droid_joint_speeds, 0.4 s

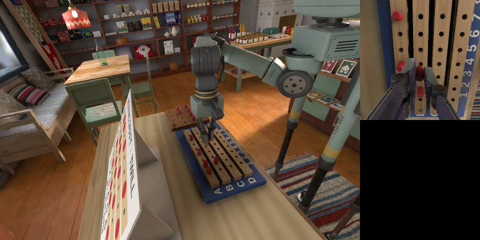R joints 31 109 -76 116 -67 94 -21, 579 212 112, 0 -1 -100, -94 -33 0, 10. Torso joints 619. Base. Camera 604 661 472, 11 -83 -54, -99 -6 -11

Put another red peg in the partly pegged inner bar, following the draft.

[-0.18, -0.01, -0.12, 0.01, -0.06, -0.09, 0.14, 1.00, -0.002, 0.000, 0.000, 0.000]
